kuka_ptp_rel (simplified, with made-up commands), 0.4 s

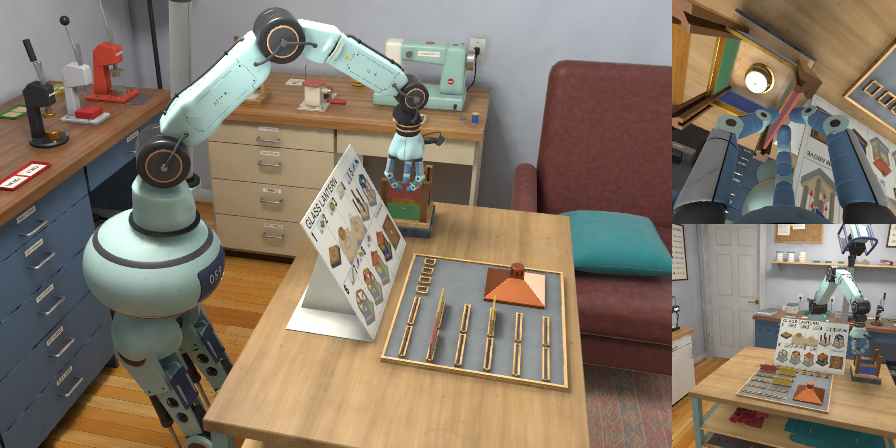R joints -28 36 82 1 56 117, 500 290 1003, -2 7 -100, 1 -100 -7, 15, tips 0 -16 147, 13 8 147, -13 7 147. Torso joints 306. Base. Camera 732 -1347 1780, -22 85 -48, 97 24 0

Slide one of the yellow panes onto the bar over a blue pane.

PTP_REL {A1 0.28, A2 -2.30, A3 -2.01, A4 -0.25, A5 4.24, A6 -1.08}
GRIP(20.3)
SET_thumb({thumb_x 0.0, thumb_y -1.4, thumb_z -1.1})
SET_index({index_x 1.2, index_y 0.5, index_z 0.0})
SET_middle({middle_x -1.2, middle_y 0.9, middle_z -0.1})
